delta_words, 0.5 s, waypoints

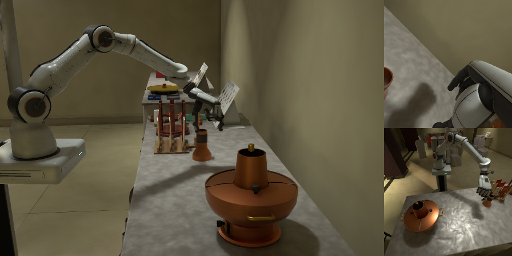R 74 483 1718, 4 98 -21, 100 -4 5, 59, tips 21 11 177, 21 121 178, 9 62 106, -14 57 94, -30 55 85. Base. Camera 688, 0 27 96, 100 1 0

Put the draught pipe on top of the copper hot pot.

R left 32 down 27 away 160 tipaway 12 cw 5 tipleft 2 open 1t500501500i500499500m500500500r500500500l500500500 B500500500
